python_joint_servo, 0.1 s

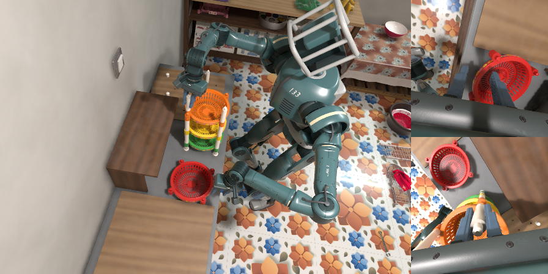R joints 104 17 -80 75 96 -96 14, 530 -31 364, 15 14 -98, 71 -70 1, 19. L joints 82 65 -92 112 -104 70 -59, 460 278 129, 23 -7 -97, 92 -32 24, 40. Torso joints 342. Base. Camera 714 675 1219, -20 -52 -83, -96 25 8
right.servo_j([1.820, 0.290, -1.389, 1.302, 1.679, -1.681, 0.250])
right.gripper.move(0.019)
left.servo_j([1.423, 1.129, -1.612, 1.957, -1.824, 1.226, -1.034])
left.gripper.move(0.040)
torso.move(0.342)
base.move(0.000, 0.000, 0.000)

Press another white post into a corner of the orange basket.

right.servo_j([1.786, 0.307, -1.399, 1.336, 1.658, -1.655, 0.259])
right.gripper.move(0.000)
